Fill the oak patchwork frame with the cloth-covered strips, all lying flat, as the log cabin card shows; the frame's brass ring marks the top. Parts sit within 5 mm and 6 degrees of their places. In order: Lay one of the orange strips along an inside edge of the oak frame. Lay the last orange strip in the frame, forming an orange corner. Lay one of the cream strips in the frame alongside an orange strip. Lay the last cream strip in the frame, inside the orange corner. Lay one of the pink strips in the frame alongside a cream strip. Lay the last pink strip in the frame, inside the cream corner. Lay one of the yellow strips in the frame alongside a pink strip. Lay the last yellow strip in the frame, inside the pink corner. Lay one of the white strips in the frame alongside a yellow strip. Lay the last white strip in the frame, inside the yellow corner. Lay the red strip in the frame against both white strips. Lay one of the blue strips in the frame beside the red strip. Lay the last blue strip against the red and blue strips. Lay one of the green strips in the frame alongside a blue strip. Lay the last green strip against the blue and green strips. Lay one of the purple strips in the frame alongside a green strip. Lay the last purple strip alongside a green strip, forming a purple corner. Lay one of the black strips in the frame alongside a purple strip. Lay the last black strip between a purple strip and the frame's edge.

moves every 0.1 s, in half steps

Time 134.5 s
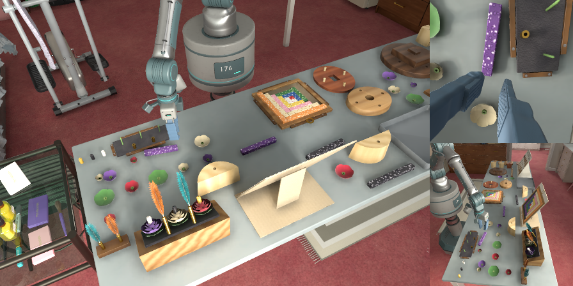C546 R458697457501600500492500600027e481571528

R436512471498482502500
R458508481498488502500
R482504493
R496500499
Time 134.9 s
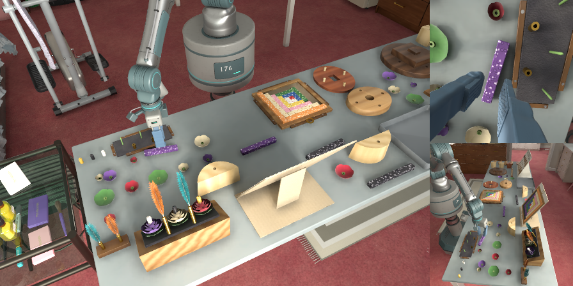C546 R445699451501600500480500598027e476577526

hold
hold
R515518503
R527534503500500502500
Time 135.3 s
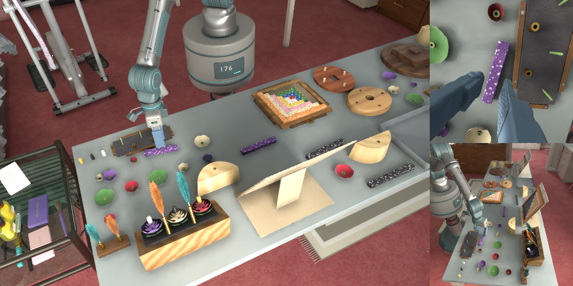C546 R446700451501600500480500598027e476577525

R525542504
R514538501
R505532503
R503526504
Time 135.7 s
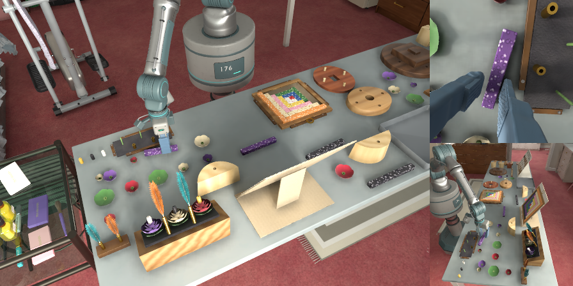C546 R449707451500600500480500598027e477581522

R503514504
hold
R502500502
R502500502500500500486
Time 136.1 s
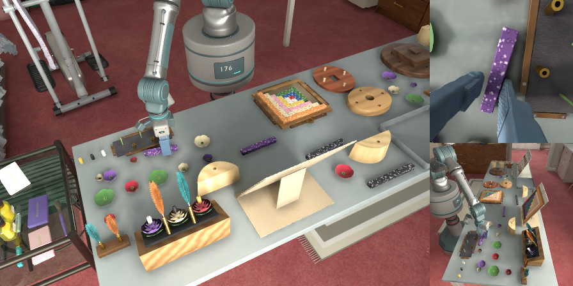C546 R449710451500600500480500598027e477582522

hold
hold
hold
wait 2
R505486507
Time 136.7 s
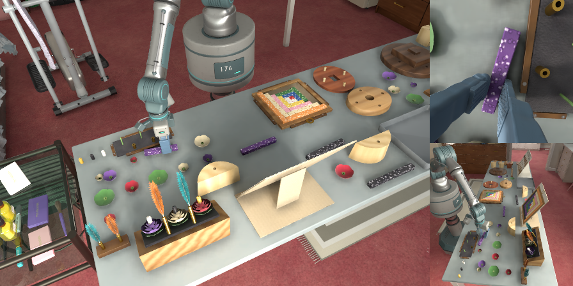C546 R449710451500600500480500598018e477582522

R514462512
R535444524498498500500
R562446541500496500500
R581458554500496500500
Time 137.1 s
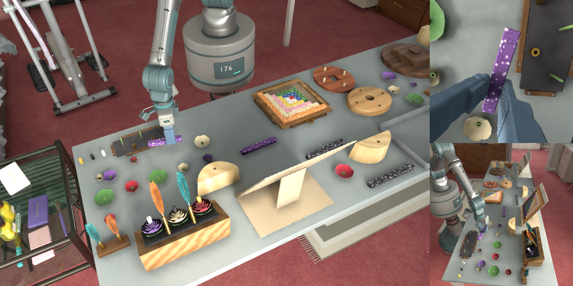C546 R456700456500600499478501598018e482572527

R590470557502496500500
R590484561502494500500
R593494562502494500500
R595500562502494500500
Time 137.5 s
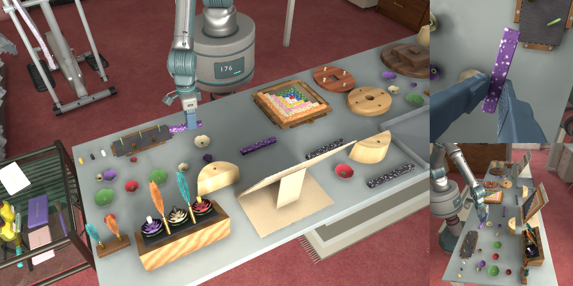C546 R474696468500600499475501597018e492561535

R595500562502496500500
R593502562502496500500
R593502562502494498500
R595502562502494498500
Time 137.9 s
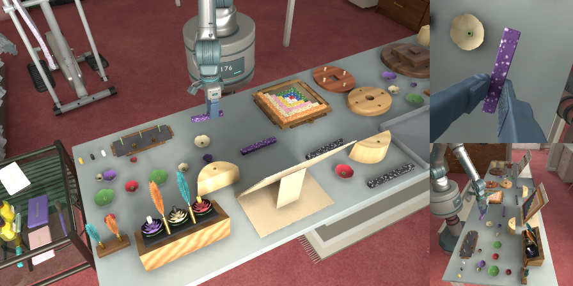C546 R493696481500600500471500596018e501555540

R595502562502494500500
R595500562500494500500
R595500562
R593502562502496498500
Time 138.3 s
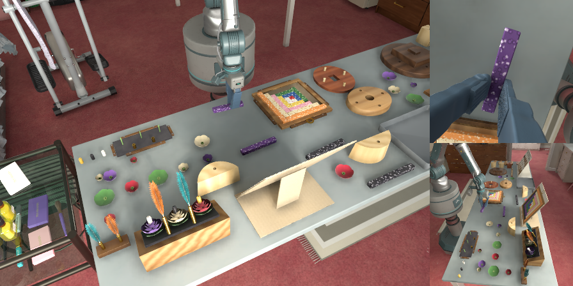C546 R512696494499600499468501595017e512551546

R593502562502494498500
R595502562502494498500
R595502562502494500500
R595502562
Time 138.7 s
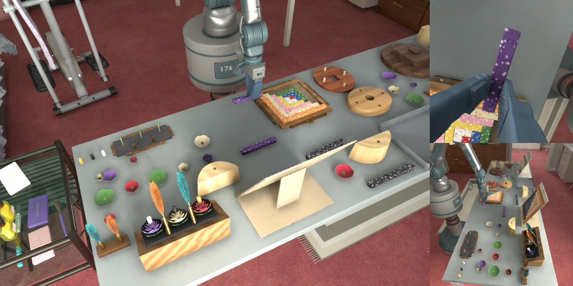C546 R531696507499600499464500593017e522548552

R595502562502496498500
R595504562502494498500
R595508562502494498500
R592516560502494500500
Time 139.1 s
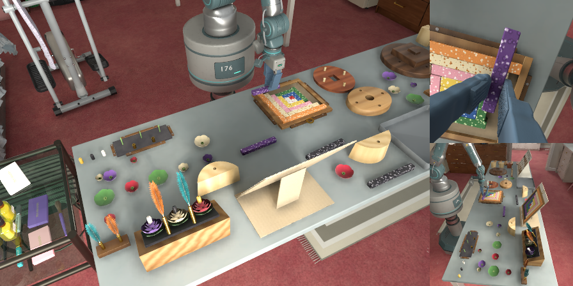C546 R547696518500600499461500592017e533548558

R587522555
R573522546502496498500
R553516535502496498500
R533510522
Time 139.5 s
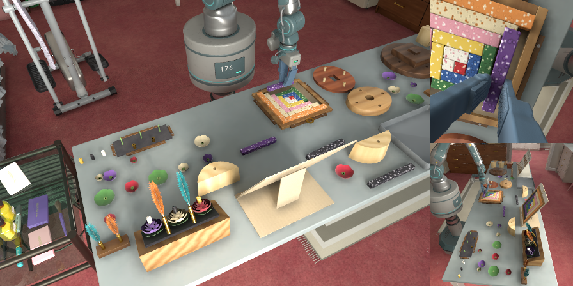C546 R564700529500600499458500591017e543550561

R516506509
hold
hold
hold
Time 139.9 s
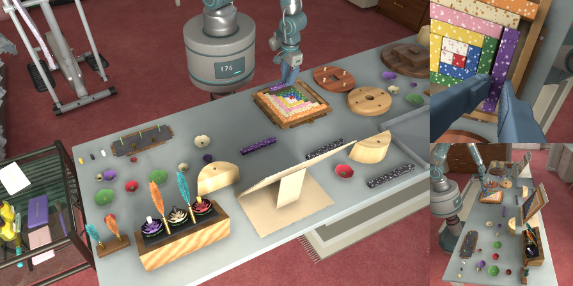C546 R566700530500600500457500590017e544551561

R505514507
R506526511
R506530509
R503526504
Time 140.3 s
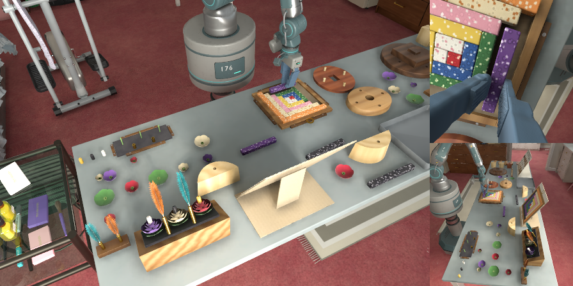C546 R566704531500600500457500590017e547553560

R499518494
R497510486
R497504486
R501502494498500502500
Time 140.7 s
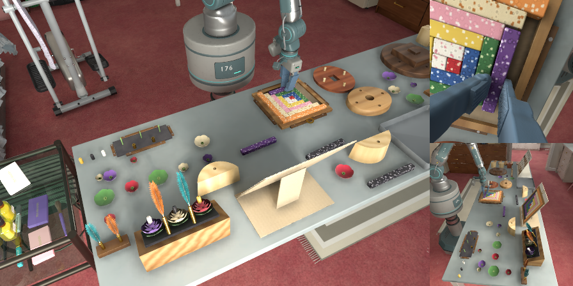C546 R566707529500600500457500590017e547555557

hold
hold
hold
R502502502500500500510
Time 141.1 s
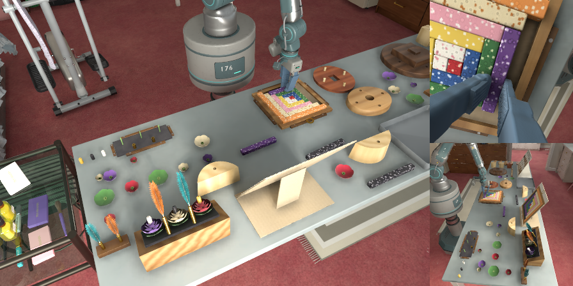C546 R566707529499600500458500591017e548555557

R502502502500500500507
hold
hold
hold
